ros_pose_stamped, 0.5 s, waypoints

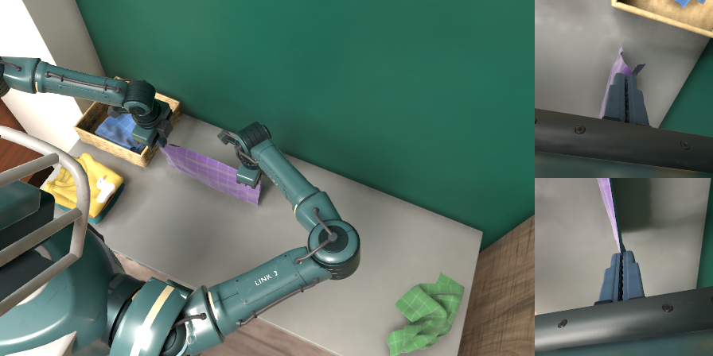R 483 -203 937, 11 0 -99, 99 2 11, 2. L 482 66 939, 12 0 -99, 99 0 12, 1. Base. Camera -15 -396 1911, 46 15 -88, 39 -92 5
right_pose: {position: {x: 0.4831, y: -0.2029, z: 0.9371}, orientation: {x: 0.699, y: 0.713, z: 0.038, w: 0.040}}
right_gripper: {position: 0.0020}
left_pose: {position: {x: 0.4819, y: 0.0658, z: 0.9390}, orientation: {x: 0.704, y: 0.707, z: 0.041, w: 0.044}}
left_gripper: {position: 0.0015}
base: {forward: 0.0000, left: 0.0000, turn_left: 0.000}

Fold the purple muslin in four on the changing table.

right_pose: {position: {x: 0.5578, y: -0.1970, z: 0.9461}, orientation: {x: 0.693, y: 0.708, z: 0.095, w: 0.098}}
right_gripper: {position: 0.0000}
left_pose: {position: {x: 0.5571, y: 0.0706, z: 0.9485}, orientation: {x: 0.700, y: 0.701, z: 0.094, w: 0.097}}
left_gripper: {position: 0.0000}
